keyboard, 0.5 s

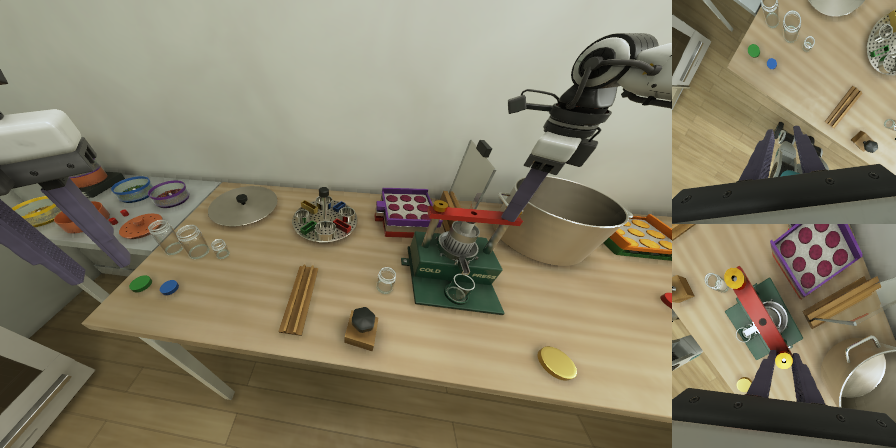R 379 295 378, 0 100 0, 72 0 69, 29. L -301 224 179, 0 100 0, 82 0 57, 36. Base. Head 0 41. Camera 501, 0 66 75, 100 0 0

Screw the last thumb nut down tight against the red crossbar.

R> e9 x9
